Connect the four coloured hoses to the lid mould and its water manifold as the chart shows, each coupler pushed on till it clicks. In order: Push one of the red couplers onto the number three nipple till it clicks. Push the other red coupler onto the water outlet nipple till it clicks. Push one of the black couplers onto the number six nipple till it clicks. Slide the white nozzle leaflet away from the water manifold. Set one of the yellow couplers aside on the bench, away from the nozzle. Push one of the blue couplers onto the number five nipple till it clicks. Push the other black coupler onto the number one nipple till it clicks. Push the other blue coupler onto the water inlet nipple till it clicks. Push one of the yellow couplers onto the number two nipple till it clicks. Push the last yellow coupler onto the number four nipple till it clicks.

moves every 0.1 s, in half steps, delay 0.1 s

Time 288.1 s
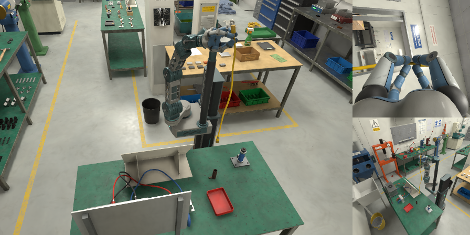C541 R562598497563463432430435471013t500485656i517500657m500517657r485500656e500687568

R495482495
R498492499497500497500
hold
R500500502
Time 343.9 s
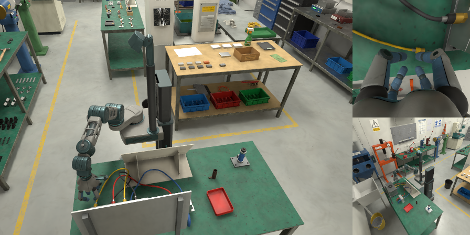C541 R391799424500600493440494420036t500473658i528500658m500528657r472500657e398714498

hold
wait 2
R504508501502504500500
R508518500504508499500
R513530501506512499500
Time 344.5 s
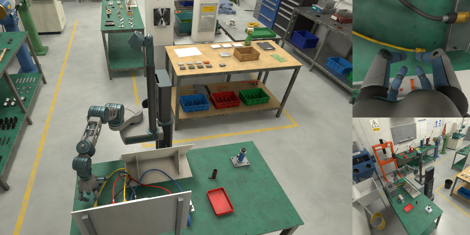C541 R391800424500600494438495421036t500473658i528500658m500528657r472500657e398714497

R517540502506514499500
R515544503506512499500
R511540502504508499500
R504532501
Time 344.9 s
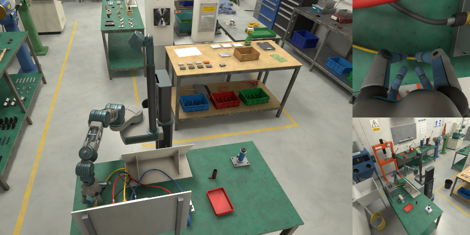C541 R394808425501600498432499427036t500473658i528500658m500528657r472500657e400718494

R502526501
R500518500
R500512500
R500506500
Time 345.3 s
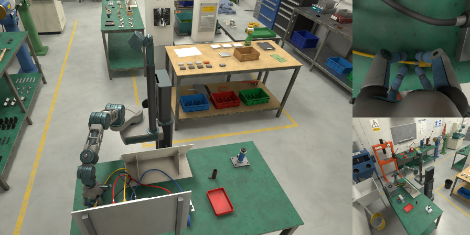C541 R395813425501600499431499428036t500473658i528500658m500528657r472500657e400721492

hold
hold
Rt500512500i488500500m500488500r512500500
hold
Rt500504499i496500499m500496499r504500499
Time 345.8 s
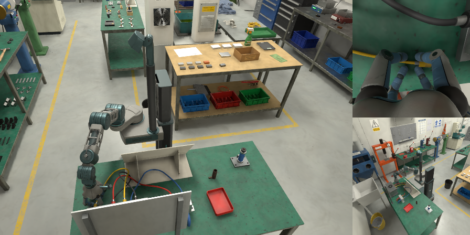C541 R395813425501600499431499428027t500478658i524500658m500524658r477500658e400721492

Rt500507497i489500496m500489496r510500496
Rt500512494i481500490m500481491r518500491
Rt500516493i476500488m500477488r522500489
Rt500514493
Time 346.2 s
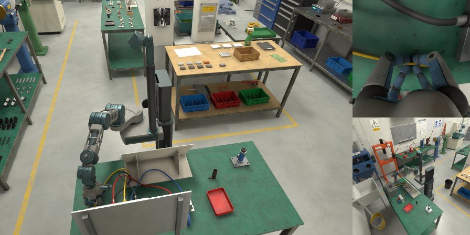C541 R395813425501600498431499428015t500484656i518500657m500518657r484500656e400721492

Ri479500489
hold
hold
hold
Rm500479489
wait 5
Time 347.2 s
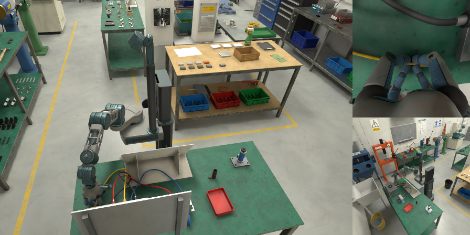C541 R395813425501600498431499428014t500485656i517500657m500518657r485500656e400721492

hold
hold
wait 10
R500496502
R500490502498500500500
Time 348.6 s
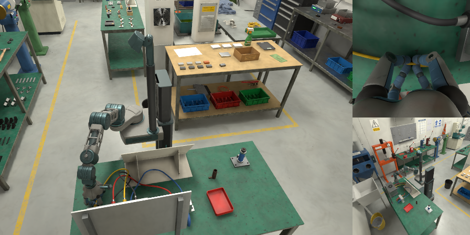C541 R395813425501600498431499428014t500485656i517500657m500517657r485500656e400721492

R498478500496500501500
R498466500494500501500
R502452500494498501500
R506440499494496501500
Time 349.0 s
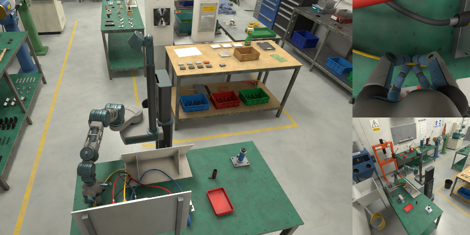C541 R395808425500600495431496427014t500485656i517500657m500517657r485500656e400718494

R512428497495494503500
R515422494497492505500
R521416493499488506500
R520414491501488506500
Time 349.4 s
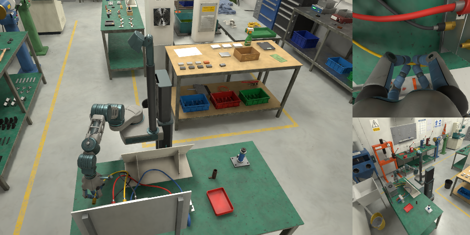C541 R397793424498600492435492424014t500485656i517500657m500517657r485500656e402711499

R520420491503488505500
R518432491503488505500
R518454487501488506500
R513474486501492506500
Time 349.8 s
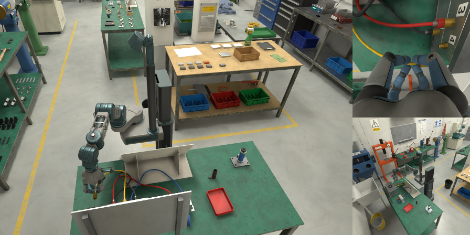C541 R401777422495600493443491418014t500485656i517500657m500517657r485500656e408709498

R509496487
R505510488500498502500
R500514492
R501510494
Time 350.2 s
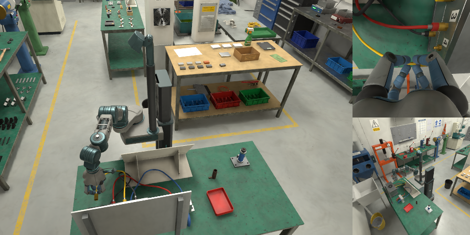C541 R403776419493600493446491417014t500485656i517500657m500517657r485500656e413711495

hold
R500502500
hold
hold
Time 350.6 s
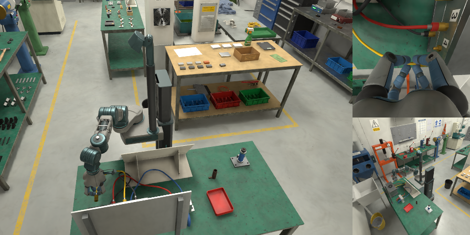C541 R403777418493600493446490417013t500485656i517500657m500517657r485500656e413712494

hold
hold
Rt500512494
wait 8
R504506501
R511512502
R516524500498498500500
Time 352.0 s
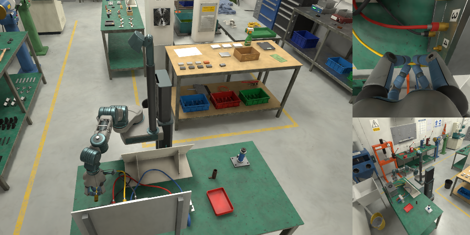C541 R403778418493600493446490417013t500485656i517500657m500517657r485500656e413712494

R520530499
R522532499
R520530497498500499500
R513524493
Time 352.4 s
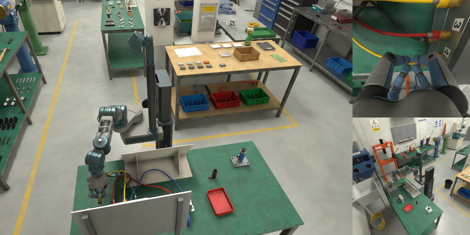C541 R407784418492599492446490416013t500485656i517500657m500517657r485500656e413713494

R503516489
R505508486
R503504487
R502500489
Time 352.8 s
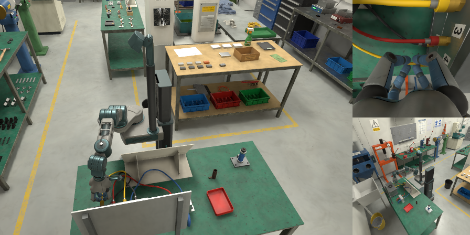C541 R409788416493599492446489416013t500485656i517500657m500517657r485500656e414715493

R502500493
R503498495
hold
hold
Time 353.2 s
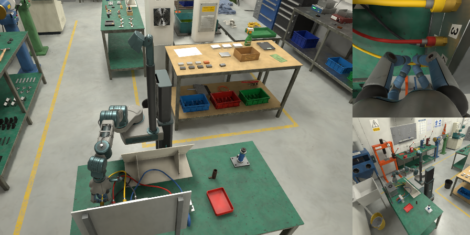C541 R409788414493599492446489416013t500485656i517500657m500517657r485500656e415716491

hold
R501500496t500513493i477500487m500477487r520500489
R502500491r520500488
R503498487
R504498485
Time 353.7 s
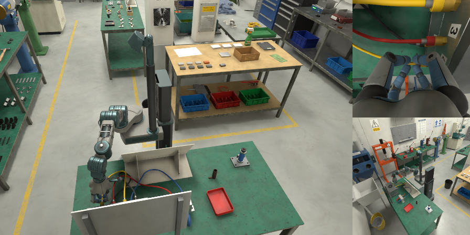C541 R409788414493599492446490416013t500485656i517500657m500517657r485500656e415717491

R504500485
R505498480
R507498478
R508500475t500514493
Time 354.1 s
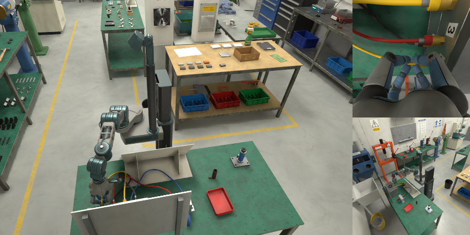C541 R409788413493600493446490417013t500485656i516500657m500517657r485500656e416719489

R507500478
R506500474496498501500r521500488
R507500469
R501502496498500500500i477500487
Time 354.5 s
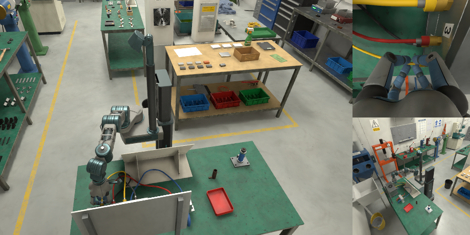C541 R410788412493600494446491416013t500485656i516500657m500517657r485500656e418722486

R501502498
hold
Ri477500486
R502502493498498500500
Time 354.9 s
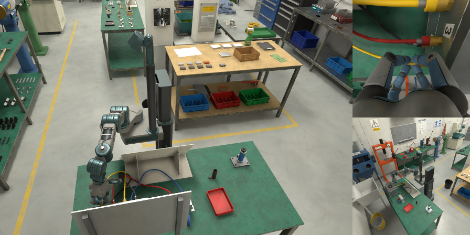C541 R410788412493600494446491417013t500485656i516500657m500517657r485500656e417720487

R501502494
R501500496496498501500t500513493i478500487r520500488
R502500500m500478488
R500500502i478500488r519500489
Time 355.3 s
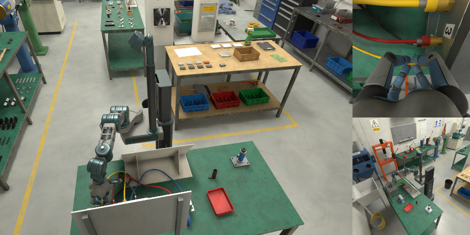C541 R410788412493599493446490416013t500485656i517500657m500517657r485500656e417720488

R499500504
R499500506t500512493i479500488m500479488
hold
R499500504
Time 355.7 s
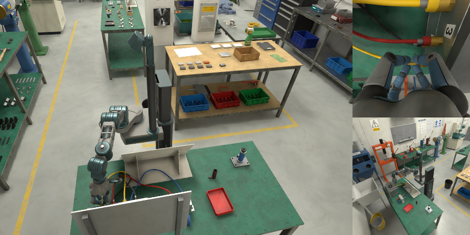C541 R410788412493599491447489416013t500485656i517500657m500517657r485500656e416718490

hold
Ri478500487
Rm500478487
hold
R500498502500500500500
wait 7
Rm500478488
Rt500506496i486500492m500486492r511500493
Rt500492500i503500498m500502498r495500499
Rt500482501i516500500m500515500r482500501
R500498500t500480502i518500501m500518501r480500502
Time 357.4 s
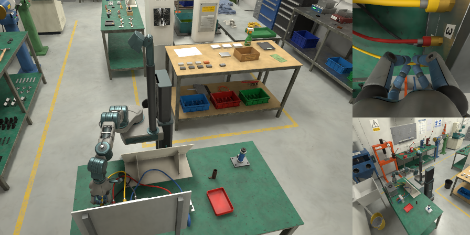C541 R410788412493599491447489416017t500483656i519500657m500519657r483500656e416718490

R500498500t500484502i517500501m500517501r482500502
Rt500494501i508500501m500508501r492500501
Rt500499500i502500500m500502500r498500500
hold
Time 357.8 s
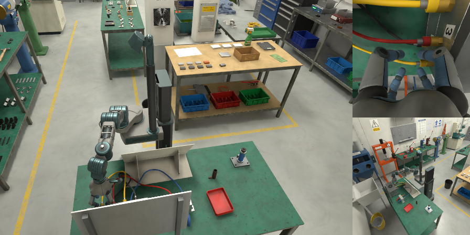C541 R410788412493599491447489416052t500464658i535500658m500535658r465500658e416718490

R499498506
R497496511t500501500
R496488517
R497480523m500499500
